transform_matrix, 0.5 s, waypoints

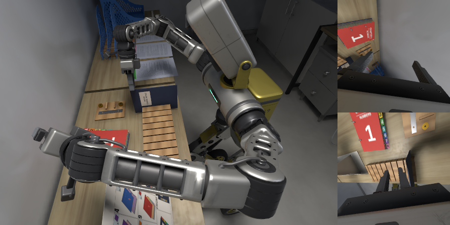R 413 -161 205, 7 31 -95, -13 -94 -31, 25. L 600 163 331, 53 -69 -49, 64 -6 77, 110. Base. Camera 382 503 728, -12 -67 -74, -97 23 -5
right matrix: 0.989 -0.133 0.066 0.413 -0.146 -0.940 0.307 -0.161 0.021 -0.313 -0.949 0.205; gripper: 0.025
left matrix: 0.561 0.637 0.528 0.600 0.717 -0.056 -0.695 0.163 -0.413 0.768 -0.489 0.331; gripper: 0.110
base: 0.000 0.000 0.000

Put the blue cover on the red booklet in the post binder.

right matrix: 0.993 -0.117 0.006 0.328 -0.117 -0.993 0.011 -0.177 0.004 -0.012 -1.000 0.211
left matrix: 0.563 0.638 0.526 0.600 0.716 -0.059 -0.695 0.164 -0.412 0.768 -0.490 0.331
